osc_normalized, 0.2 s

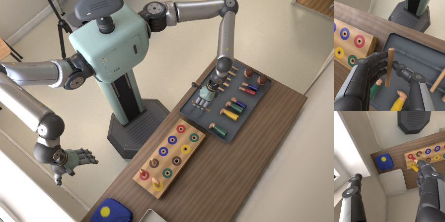R 431 -440 463, 0 0 -100, 0 100 0, 126, tips 0 -75 145, 23 74 147, 0 74 147, -23 74 147. L 408 222 111, -14 -40 -90, -53 80 -28, 8, tips 0 14 145, 23 -11 146, 0 -11 147, -23 -12 146. Base. Camera 882 -292 1454, -37 24 -90, 64 76 -6

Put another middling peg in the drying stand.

[0.000, 0.000, 0.000, 0.000, 0.000, 0.000, -1.00, 0.000, 0.000, 0.000, 0.000, 0.000, 0.000, 0.000, 0.000, 0.000, 0.000, 0.000, 0.000, 0.097, -0.198, 0.056, -0.153, 0.110, 0.118, 1.00, 0.000, 0.000, 0.000, 0.000, 0.000, 0.000, 0.000, 0.000, 0.000, 0.000, 0.000, 0.000, 0.000, 0.000, 0.000]
